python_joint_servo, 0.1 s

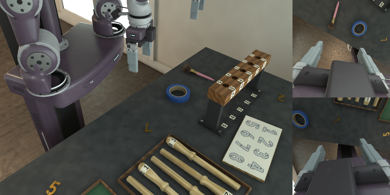R joints -39 -1 13 120 0 48 39, 288 -1 345, 0 0 -100, 0 -100 0, 94. L joints 36 18 0 107 0 55 -36, 364 410 359, 0 0 -100, 0 -100 0, 94. Torso joints 757. Base. Camera 586 -643 797, -30 69 -66, 92 40 0
right.servo_j([-0.688, -0.010, 0.231, 2.089, 0.000, 0.831, 0.688])
right.gripper.move(0.094)
left.servo_j([0.627, 0.307, 0.001, 1.873, 0.000, 0.961, -0.627])
left.gripper.move(0.094)
torso.move(0.757)
base.move(0.000, 0.000, 0.000)

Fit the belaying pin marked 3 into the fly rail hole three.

right.servo_j([-0.686, -0.017, 0.232, 2.096, 0.000, 0.828, 0.686])
left.servo_j([0.626, 0.299, 0.002, 1.880, -0.001, 0.958, -0.625])
base.move(0.011, 0.011, 0.000)
